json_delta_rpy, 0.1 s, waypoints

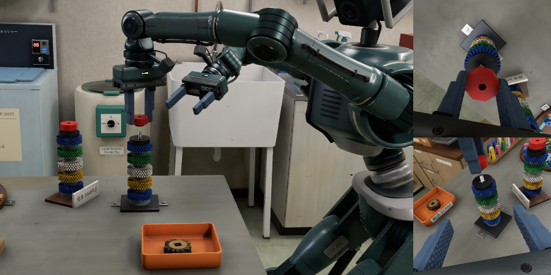R 467 -52 218, 63 65 -42, 72 -70 0, 77. L 576 54 215, 0 -3 -100, 88 48 -2, 36. Base. Camera 591 1238 520, -14 -95 -28, -99 13 4

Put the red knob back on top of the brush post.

{"right": {"position": {"x": 0.1, "y": 0.0, "z": -1.0}, "rotation": {"roll": -0.2, "pitch": -0.1, "yaw": 0.3}}, "left": {"position": {"x": 0.5, "y": -1.4, "z": -1.0}, "rotation": {"roll": -0.3, "pitch": 0.3, "yaw": 1.1}, "grip": 0.01}, "base": {"forward": 0.4, "left": 0.4, "turn_left": 0.0}}
